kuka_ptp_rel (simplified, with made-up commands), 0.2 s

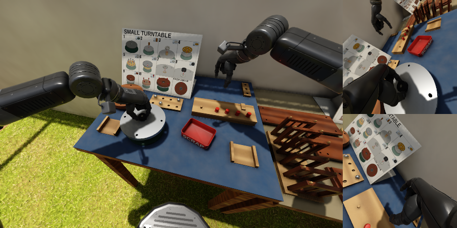R joints 107 37 -87 83 76 -67 33, 641 -153 151, 0 0 -100, 96 29 0, 48, tips 15 4 125, 15 89 125, 7 44 74, -10 40 66, -22 39 59. L joints 97 61 -82 120 87 -59 9, 458 160 90, 0 0 -100, -62 78 0, 13, tips 13 -28 124, 16 -67 126, 6 -44 63, -10 -41 57, -21 -40 52. Torso joints 187. Base. Head 6 40. Camera 156 9 466, 65 8 -76, 10 -100 -2

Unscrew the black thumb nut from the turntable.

L: PTP_REL {A1 0.97, A2 -2.57, A3 -0.71, A4 5.23, A5 -14.15, A6 -9.27, A7 28.88}
L: GRIP(0.0)
L: SET_thumb({thumb_x 1.0, thumb_y -0.1, thumb_z 0.0})
L: SET_middle({middle_x 0.0, middle_y -1.0, middle_z -0.4})
